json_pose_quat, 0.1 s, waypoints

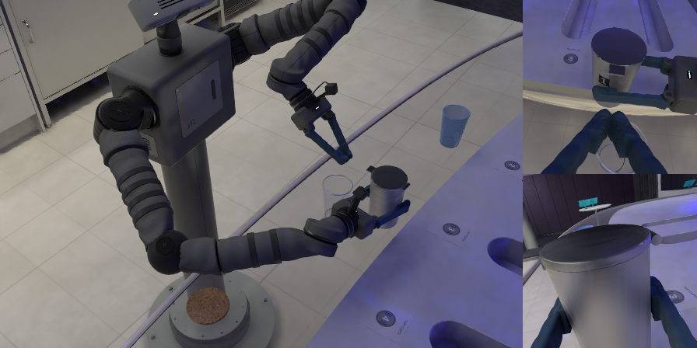R 663 27 118, 22 96 -17, 97 -23 0, 79. L 534 33 185, 76 -9 -65, -12 -99 0, 0. Camera 989 -937 1063, -45 61 -66, 82 57 -4
{"right": {"position": [0.663, 0.027, 0.118], "rotation": [0.400, -0.599, -0.477, -0.503], "gripper": 0.079}, "left": {"position": [0.534, 0.033, 0.185], "rotation": [0.026, 0.905, -0.057, 0.420], "gripper": 0.000}}

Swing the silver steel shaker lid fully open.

{"right": {"position": [0.663, 0.027, 0.119], "rotation": [0.397, -0.598, -0.483, -0.501], "gripper": 0.055}, "left": {"position": [0.549, 0.030, 0.178], "rotation": [0.027, 0.907, -0.057, 0.416]}}
